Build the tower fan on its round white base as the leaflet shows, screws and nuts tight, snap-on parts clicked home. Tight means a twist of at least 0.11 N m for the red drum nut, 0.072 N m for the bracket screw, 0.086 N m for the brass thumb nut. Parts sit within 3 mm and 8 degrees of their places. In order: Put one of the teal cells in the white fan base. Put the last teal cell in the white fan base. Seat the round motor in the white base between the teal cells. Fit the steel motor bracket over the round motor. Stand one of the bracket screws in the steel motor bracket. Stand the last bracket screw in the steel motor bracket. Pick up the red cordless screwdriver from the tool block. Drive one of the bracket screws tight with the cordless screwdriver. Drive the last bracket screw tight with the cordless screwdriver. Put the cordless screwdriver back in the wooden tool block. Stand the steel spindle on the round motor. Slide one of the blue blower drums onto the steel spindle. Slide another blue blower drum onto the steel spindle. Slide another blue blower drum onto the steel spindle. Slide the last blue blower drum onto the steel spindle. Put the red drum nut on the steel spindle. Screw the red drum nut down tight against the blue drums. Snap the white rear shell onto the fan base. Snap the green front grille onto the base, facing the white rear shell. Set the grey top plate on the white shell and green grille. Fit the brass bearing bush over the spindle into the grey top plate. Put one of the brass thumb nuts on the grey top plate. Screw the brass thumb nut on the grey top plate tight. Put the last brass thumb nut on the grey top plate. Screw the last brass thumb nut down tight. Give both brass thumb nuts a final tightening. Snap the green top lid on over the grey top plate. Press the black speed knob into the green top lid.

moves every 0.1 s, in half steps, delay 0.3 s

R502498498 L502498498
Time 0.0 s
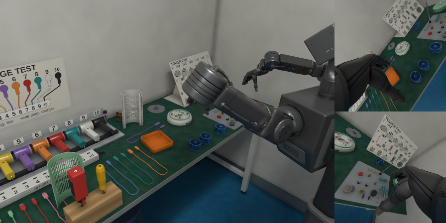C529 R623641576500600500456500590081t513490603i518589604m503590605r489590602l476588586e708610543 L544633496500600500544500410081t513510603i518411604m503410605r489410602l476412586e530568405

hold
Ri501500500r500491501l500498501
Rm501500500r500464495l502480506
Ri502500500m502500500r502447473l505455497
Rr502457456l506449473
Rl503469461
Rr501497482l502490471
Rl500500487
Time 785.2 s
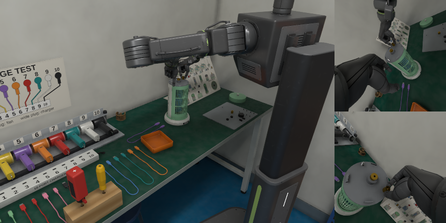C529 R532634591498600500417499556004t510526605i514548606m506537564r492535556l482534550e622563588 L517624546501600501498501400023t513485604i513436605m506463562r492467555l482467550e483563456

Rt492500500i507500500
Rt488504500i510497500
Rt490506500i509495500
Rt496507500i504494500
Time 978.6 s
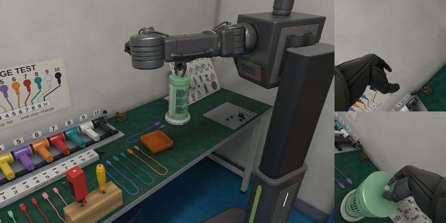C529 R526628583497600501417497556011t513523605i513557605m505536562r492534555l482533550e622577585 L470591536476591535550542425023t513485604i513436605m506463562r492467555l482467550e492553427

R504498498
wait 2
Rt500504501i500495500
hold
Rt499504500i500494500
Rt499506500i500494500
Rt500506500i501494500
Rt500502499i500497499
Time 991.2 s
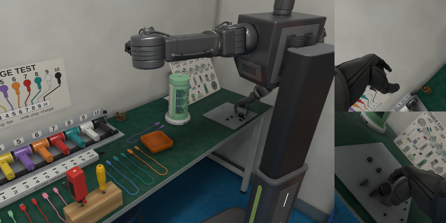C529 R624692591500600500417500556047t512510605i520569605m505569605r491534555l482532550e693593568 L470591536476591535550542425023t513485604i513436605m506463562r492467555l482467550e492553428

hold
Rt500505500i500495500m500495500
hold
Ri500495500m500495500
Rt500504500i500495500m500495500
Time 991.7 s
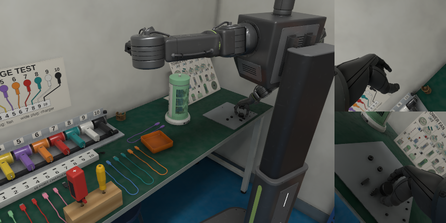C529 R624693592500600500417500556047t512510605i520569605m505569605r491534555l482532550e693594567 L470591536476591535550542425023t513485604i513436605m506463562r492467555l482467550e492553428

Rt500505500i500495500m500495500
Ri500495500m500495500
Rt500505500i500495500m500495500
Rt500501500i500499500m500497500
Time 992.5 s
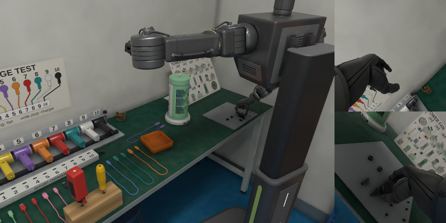C529 R624693592500600500417500556030t512517605i520559606m505559606r491534555l482532550e693594567 L470591536476591535550542425023t513485604i513436605m506463562r492467555l482467550e492553428

Rt502524492i498486496m499488496r500500498l501501498
Rr500500498
Rr500500498l500500498
hold
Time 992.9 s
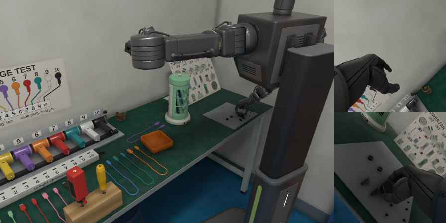C529 R624693592500600500417500556026t512520604i521559605m506559605r492534553l483532548e693594567 L470591536476591535550542425023t513485604i513436605m506463562r492467555l482467550e492553428

Rr500500498l500500498
hold
R502496498
R502480498r500501498l500501499
R500458498
R494428499
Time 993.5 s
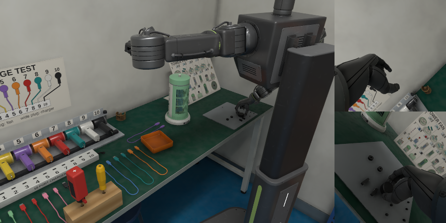C529 R624693592500600500417500556026t512520604i520559605m504559605r492534549l482533545e693594567 L470591536476591535550542425023t513485604i513436605m506463562r492467555l482467550e492553428

R484402498
R468382496
R453372492r500501499l500501499
R443368491e501440528
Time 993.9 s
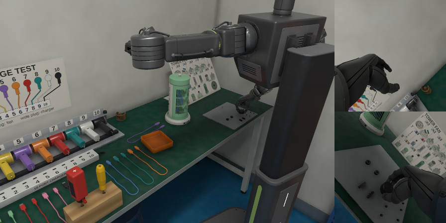C529 R623685592500600501417500556026t512520604i520559605m504559605r492535548l482534544e695590569 L470591536476591535550542425023t513485604i513436605m506463562r492467555l482467550e492553428

R437366491
R435364490
R437364491
R437364491
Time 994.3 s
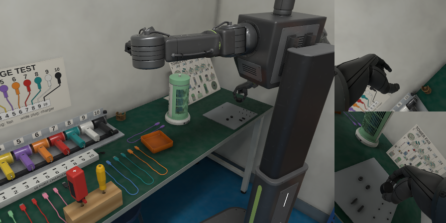C529 R616665591500600501417499556026t512520604i520559605m504559605r492535547l482535543e697580572 L470591536476591535550542425023t513485604i513436605m506463562r492467555l482467550e492553428

R437364491
R435366490e464462536
R433370490
R423384489
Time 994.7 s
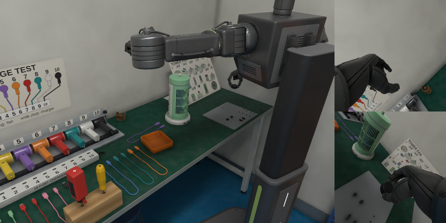C529 R605643590500600501417499556026t512520604i520559605m504559605r492535547l482535543e696573576 L470591536476591535550542425023t513485604i513436605m506463562r492467555l482467550e492553428

R411404489
R391434487
R375462485
R363482484e352512539
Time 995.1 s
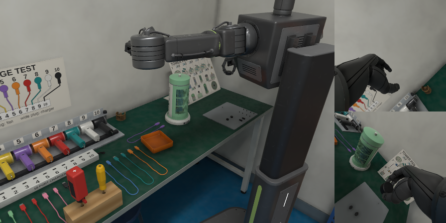C529 R593623589500600500417500556026t512520604i520559605m504559605r492535547l482535543e689568582 L470591536476591535550542425023t513485604i513436605m506463562r492467555l482467550e492553428

R355492485e346512528
R353496483e345510516
R353498483e348506504
R353498483
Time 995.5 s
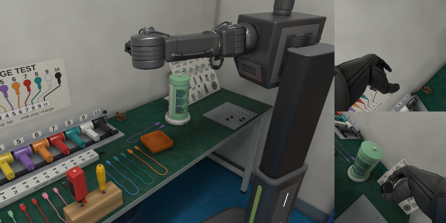C529 R573616587501600500417501556026t512520604i520559605m504559605r492535547l482535543e669568590 L470591536476591535550542425023t513485604i513436605m506463562r492467555l482467550e492553428

R353500483
R359504483
R371510485
R407526489
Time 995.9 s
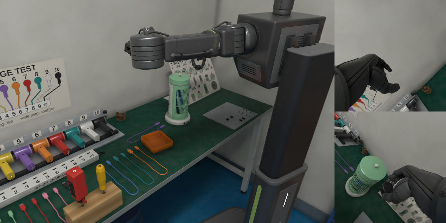C529 R548616585501600500417501556026t512520604i520559605m504559605r492535547l482535543e644569592 L470591536476591535550542425023t513485604i513436605m506463562r492467555l482467550e492553427

R444540493
R478538497
hold
R502510500
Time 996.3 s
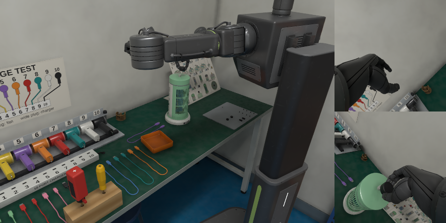C529 R528619582501600500417501556026t512520604i520559605m504559605r492535547l482535543e623571587 L469591536476591535551542425023t513485604i513436605m506463562r492467555l482467550e492553427

hold
hold
hold
R504502500500500502500
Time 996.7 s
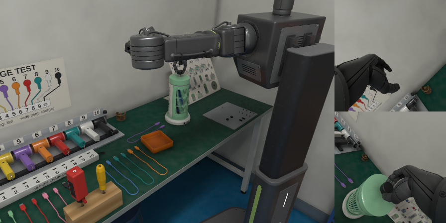C529 R526622582500600500417500556026t512520604i520559605m504559605r492535547l482535543e621573585 L470591536476591535550542425023t513485604i513436605m506463562r492467555l482467550e492553427

R504506502498500504500
R506508503e504504500
R504508502e502500500
R504508500500500502500
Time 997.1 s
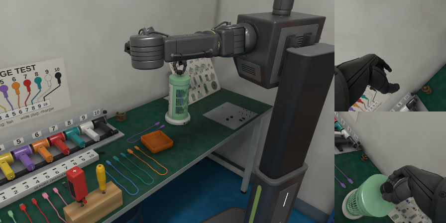C529 R526623582500600500417500556026t512520604i520559605m504559605r492535547l482535543e621574585 L470591536476591535550542425023t513485604i513436605m506463562r492467555l482467550e492553427

R502508500
R502508498
R504506498
hold
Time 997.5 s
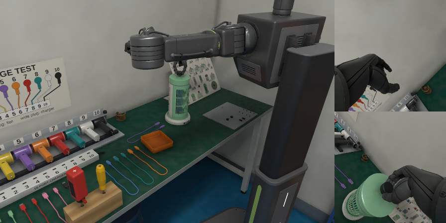C529 R526624583498600499417499556026t512520604i520559605m504559605r492535547l482535543e621574585 L470591536476591535550542425023t513485604i513436605m506463562r492467555l482467550e492553427

hold
hold
hold
hold
